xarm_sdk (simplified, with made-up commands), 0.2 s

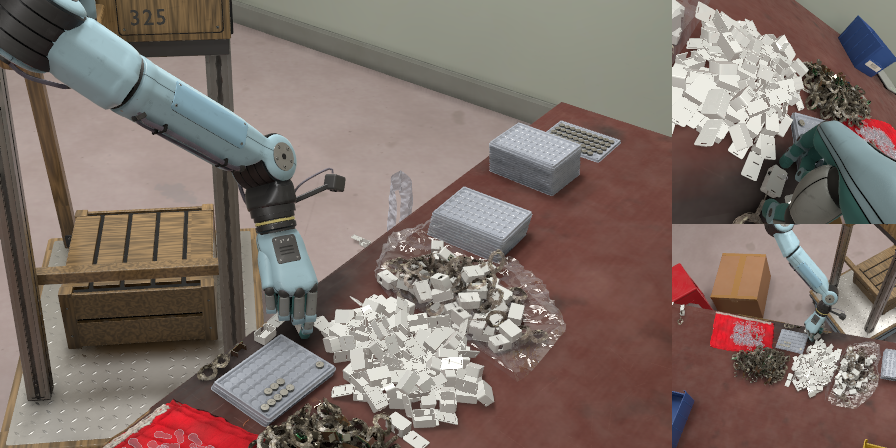R 670 315 16, 0 0 -100, 97 23 0, 24, tips 15 20 124, 15 74 126, 6 43 74, -10 40 66, -21 39 59. Camera 1724 239 901, -82 10 -56, 11 99 1
arm.set_servo_cartesian([669.9, 314.8, 16.5, -179.9, 0.0, 103.5])
arm.set_gripper_position(213)
arm.move_thumb(14.8, 19.6, 124.1)
arm.move_index(15.2, 74.0, 125.6)
arm.move_middle(6.2, 43.4, 74.3)
arm.move_ring(-9.6, 39.7, 65.6)
arm.move_little(-21.4, 38.8, 59.2)

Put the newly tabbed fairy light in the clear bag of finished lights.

arm.set_servo_cartesian([669.9, 314.7, 16.1, -179.9, 0.0, 103.5])
arm.set_gripper_position(190)
arm.move_thumb(14.8, 22.6, 124.1)
arm.move_index(15.2, 70.0, 125.6)
arm.move_middle(6.4, 43.4, 74.0)
arm.move_ring(-9.6, 39.7, 65.8)
arm.move_little(-21.2, 38.8, 59.2)
